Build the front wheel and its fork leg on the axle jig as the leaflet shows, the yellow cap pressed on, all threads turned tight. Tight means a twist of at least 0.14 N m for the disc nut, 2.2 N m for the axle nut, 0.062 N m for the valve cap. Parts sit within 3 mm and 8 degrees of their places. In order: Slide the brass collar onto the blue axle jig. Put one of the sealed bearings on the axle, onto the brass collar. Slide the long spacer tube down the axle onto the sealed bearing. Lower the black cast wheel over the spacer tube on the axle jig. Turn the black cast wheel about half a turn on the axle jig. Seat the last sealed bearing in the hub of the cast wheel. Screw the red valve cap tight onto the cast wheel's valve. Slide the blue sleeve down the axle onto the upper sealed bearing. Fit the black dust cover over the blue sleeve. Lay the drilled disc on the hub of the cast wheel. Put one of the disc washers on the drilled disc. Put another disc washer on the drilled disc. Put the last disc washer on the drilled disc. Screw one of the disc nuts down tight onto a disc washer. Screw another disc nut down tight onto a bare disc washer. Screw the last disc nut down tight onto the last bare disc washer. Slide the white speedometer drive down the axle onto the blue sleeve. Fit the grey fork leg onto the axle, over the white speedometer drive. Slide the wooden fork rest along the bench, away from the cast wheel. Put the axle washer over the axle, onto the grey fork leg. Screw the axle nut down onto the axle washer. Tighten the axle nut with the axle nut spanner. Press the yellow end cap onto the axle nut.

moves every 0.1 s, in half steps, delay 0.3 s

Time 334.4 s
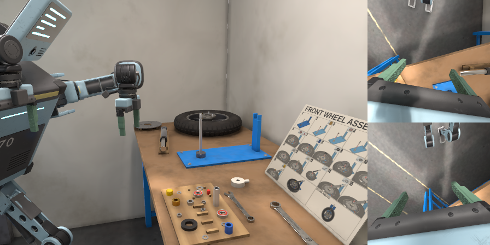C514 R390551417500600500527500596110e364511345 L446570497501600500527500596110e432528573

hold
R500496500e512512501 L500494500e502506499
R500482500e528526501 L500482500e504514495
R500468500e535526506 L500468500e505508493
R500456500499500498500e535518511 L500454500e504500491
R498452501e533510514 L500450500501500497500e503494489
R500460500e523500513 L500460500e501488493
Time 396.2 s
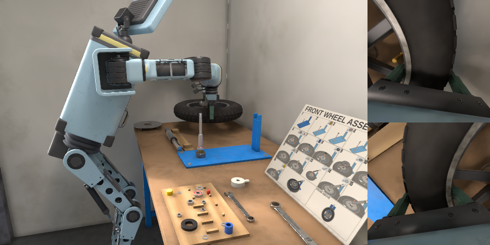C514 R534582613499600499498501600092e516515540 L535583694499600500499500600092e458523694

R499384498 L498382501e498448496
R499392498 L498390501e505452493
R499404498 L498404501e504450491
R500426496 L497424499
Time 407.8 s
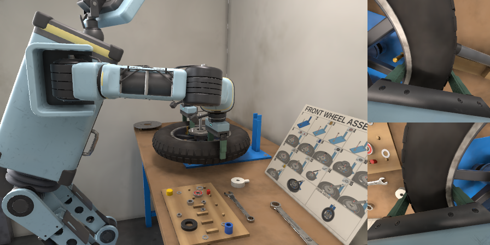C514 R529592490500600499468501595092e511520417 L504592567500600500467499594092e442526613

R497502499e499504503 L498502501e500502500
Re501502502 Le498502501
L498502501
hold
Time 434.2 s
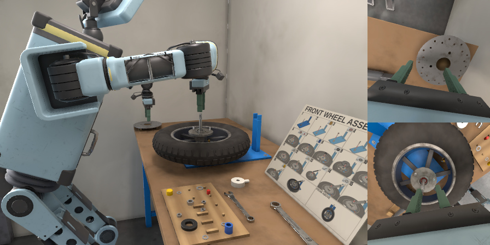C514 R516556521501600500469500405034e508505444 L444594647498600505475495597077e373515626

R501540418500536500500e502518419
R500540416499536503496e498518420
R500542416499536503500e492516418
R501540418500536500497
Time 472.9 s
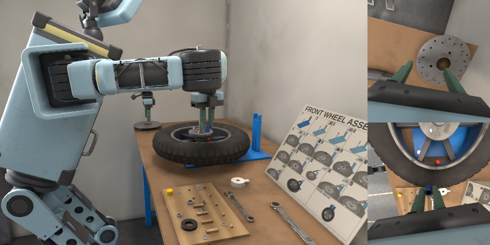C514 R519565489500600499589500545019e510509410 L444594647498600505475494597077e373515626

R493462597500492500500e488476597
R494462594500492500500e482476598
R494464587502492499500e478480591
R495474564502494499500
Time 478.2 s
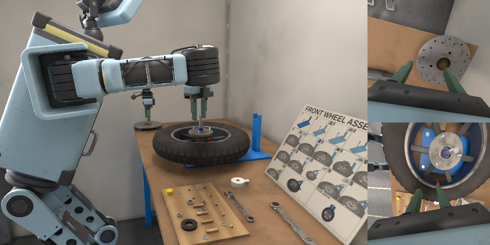C514 R512562501500600499579500561039e511508426 L444594647498600505475495597077e373515626

R488540402498494501504
R487540403500494500500e469516403
R486540401500494500500e462512407
R488540400498494501500
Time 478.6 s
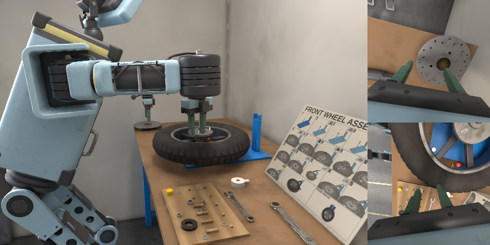C514 R510571479501600499576500565043e509512404 L444594647498600505475495597077e373515626

R488540402498494501504
R488540402500494500500
R488540402500494500500
R486540401500494500500
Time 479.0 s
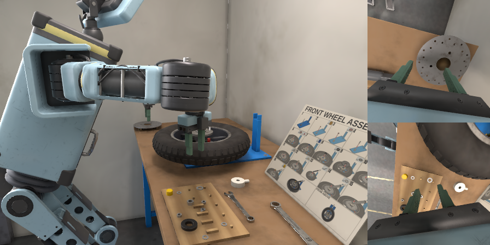C514 R507580457500600500573500568047e501516383 L444594647498600505475495597077e373515626

R486540401500494500504
R488540400498494501500
R488538402498494501500
R488538405
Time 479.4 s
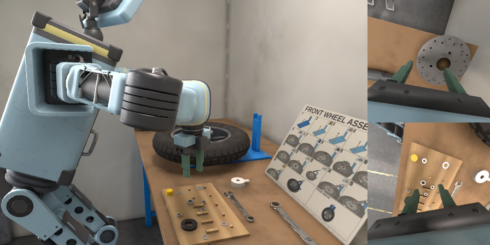C514 R505589435500600500570500572051e486519364 L444594647498600505475495597077e373515626

R489536411499496498500
R492526434499496498500
R496516459500496500503
R499508480
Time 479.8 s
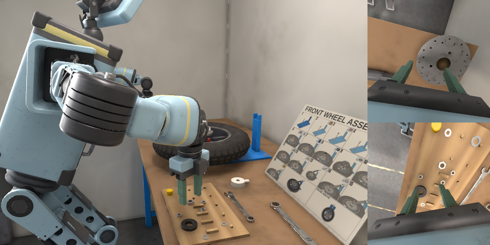C514 R502598414500600500567500574051e468520351 L444594647498600505475495597077e373515626

hold
hold
hold
hold
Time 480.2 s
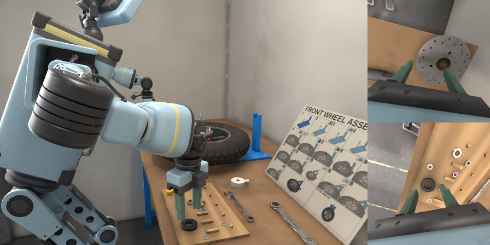C514 R501601406500600500565500576054e459519346 L444594647498600505475495597077e373515626

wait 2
R500508500
R500516500498500501500
R499526498
R501530497
R501528497
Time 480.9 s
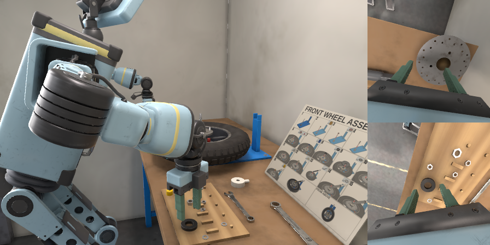C514 R501601406500600500565500576054e460519347 L444594647498600505475495597077e373515626

R500520500
R500514500
R500510500
hold
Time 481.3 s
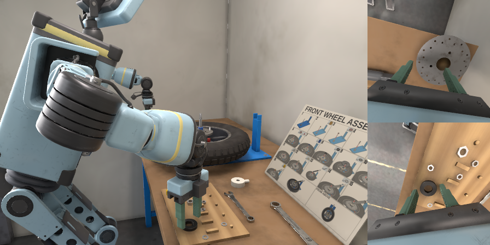C514 R502607406500600500565501576054e462520348 L444594647498600505475494597077e373515626

hold
R500500500500500500496
hold
R500500500500500500496
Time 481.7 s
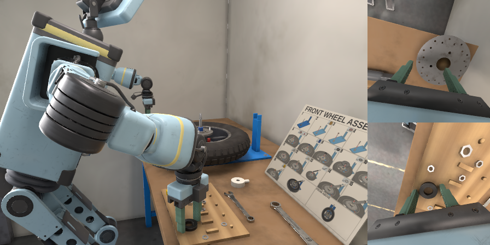C514 R502610406500600500565500576054e463521348 L444594647498600505475495597077e373515626

R500500500500500500496
hold
R500500500500500500496
hold
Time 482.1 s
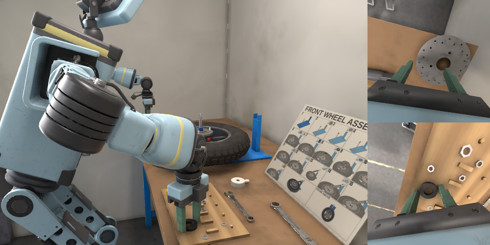C514 R502610406500600500565500576046e463521348 L444594647498600505475495597077e373515626

R500500500500500500496
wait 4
R500488504
R501474515
R504462537500502500500
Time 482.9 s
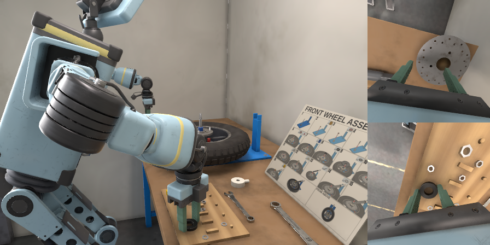C514 R502610406500600500565500576043e463521348 L444594647498600505475495597077e373515626

R509454559e542492519
R511452576e561494533
R513452588500502500500
R510458592
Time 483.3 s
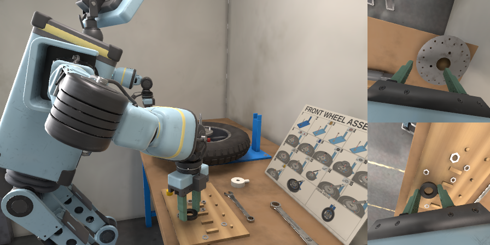C514 R502603411500600500566500575043e464521349 L444594647498600505475494597077e373515626

R511458594500502500500
R511456594
R513456593500502500500e571486569
R512456591
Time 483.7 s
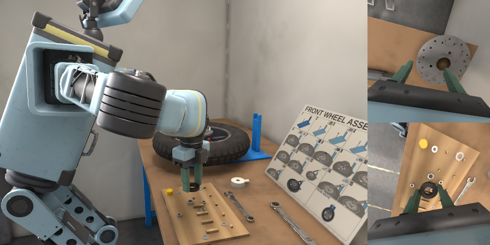C514 R504593430500600499566501575043e479520358 L444594647498600505475494597077e373516626

R510456592501502502500
R510458592501502502500
R513458593500502500500
R512456591e542474587
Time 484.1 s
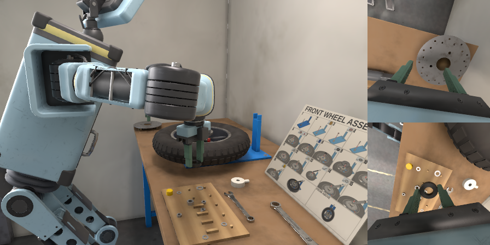C514 R507583451500600498567501574043e494518373 L444594647498600505475494597077e373516626

R512456591502502499500
R512456591
R510458592500502500500
R513456593
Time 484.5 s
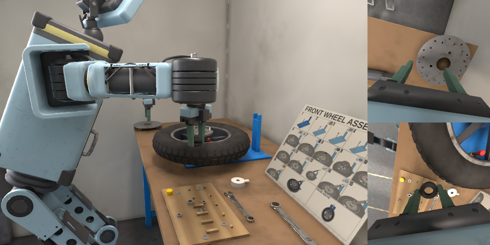C514 R509573471500600498569501573043e505514392 L444594647498600505475494597077e373515626

R513456593500502500500
R512456591e504470588
R512456591501502497500
R512456591
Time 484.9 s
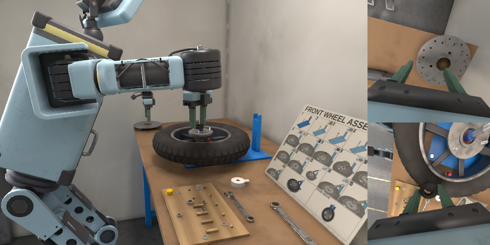C514 R511564492500600498570502572043e510509413 L444594647498600505475494597077e373515626

R512458591500502500500
R510460587500502500500
R511462580
R507470560
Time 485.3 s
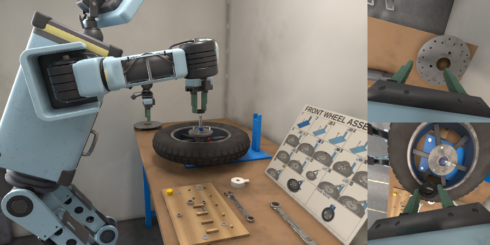C514 R514554512500600498571502571043e510504433 L444594647498600505475494597077e373516626

R505482538
R505492518502502499500
R502498504
hold
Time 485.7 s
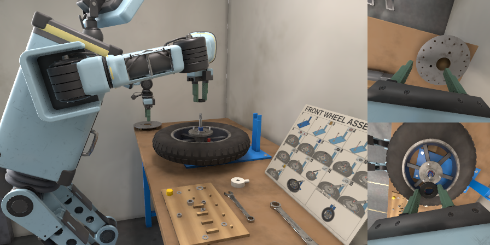C514 R515547528500600497571502570043e505500452 L444594647498600505475494597077e373516626

hold
hold
hold
hold
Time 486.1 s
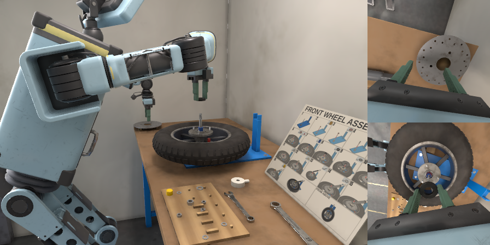C514 R516546529500600498572501570043e504500454 L444594647498600505475495597077e373516626

R500510500
R500520500499500498500
R500534500e503512501
R500546500e504516498
R500550500
R500544500499500498500
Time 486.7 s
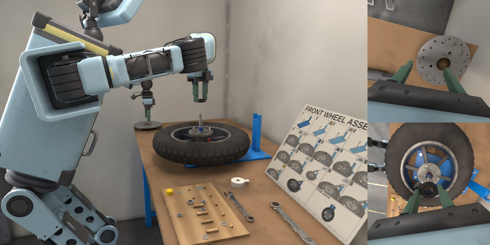C514 R516548529501600498572501570043e504501454 L444594647498600505475495597077e373516626

R500536500
R500530500
R500538500
R500552500
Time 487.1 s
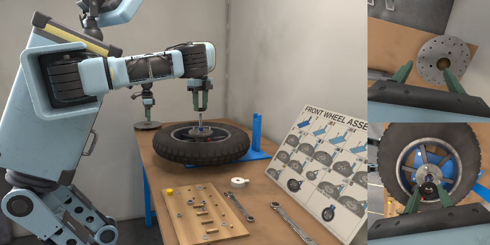C514 R516558529502600497572501570043e505505453 L444594647498600505475494597077e373515626

R500560500
R500560500e501526502
R500548500
R498532501
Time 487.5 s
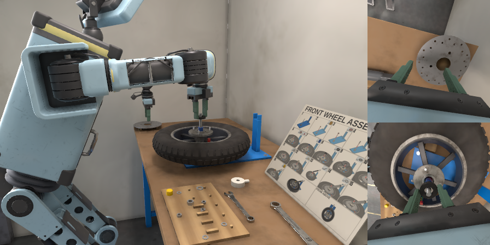C514 R516567529502600497572501570043e506511454 L444594647498600505475494597077e373515626

R500518500
R500510500
R500504500
R500504500
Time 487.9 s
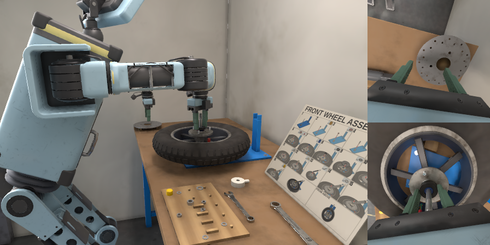C514 R516578529502600497572501570043e506516454 L444594647498600505475494597077e373516626

hold
hold
R500504500500500500510
R500504500500500500507
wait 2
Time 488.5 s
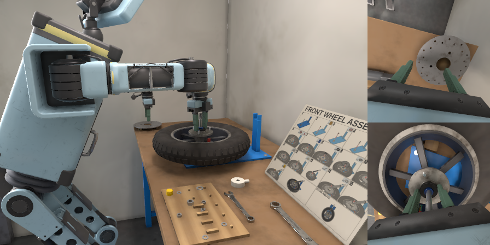C514 R516579529502600497572501570043e506516454 L444594647498600505475494597077e373516626

hold
hold
R500486500 L500510500
R500470500 L502520499
R500446500 L504534498
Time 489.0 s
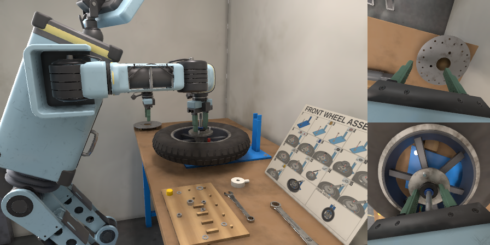C514 R516579529502600497572501570050e506517454 L444594647498600505475495597077e373516626

R501428497 L504542500
R502420495e500456491 L503540501499502498500
R501428486500500500496e501456486 L502530499
R502448461e510468459 L502522499
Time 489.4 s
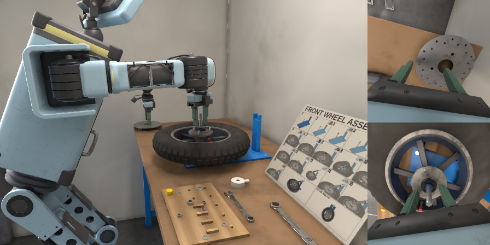C514 R516570529502600497572500570050e506513454 L444600646498600505475495597077e374516626

R504474432501500502496e519486433 L500518500
R506502413e521502412 L499510498
R507520403e517508400 L502506499502500499460
R505534400 L500504500502500499460
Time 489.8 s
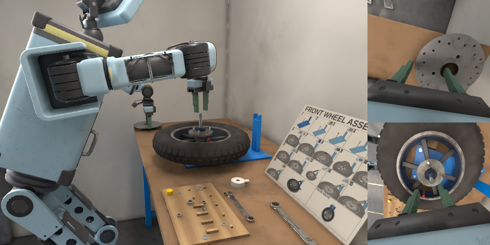C514 R516557523502600497572500570042e507505449 L445607647499600504476495597077e377518627

R505540402500500500496 L500500500500500500460
R505544402 L500500500500500500490
R506544401 L500500500500500500490
R507542403e486516410 L500500500500500500490
